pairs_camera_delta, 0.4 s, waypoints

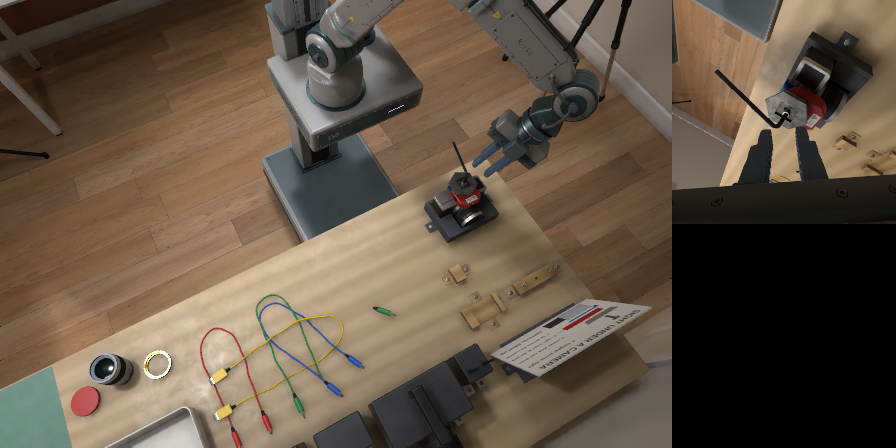R 312 -122 943, -45 44 77, 78 62 10, 22. Base. Camera 1841, -2 -41 -91

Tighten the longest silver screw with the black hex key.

position x=-6 y=+0 z=-4 rotation rx=+21.6 ry=-16.9 rz=-43.2 | base forward=+0 left=+0 turn_left=+0.0
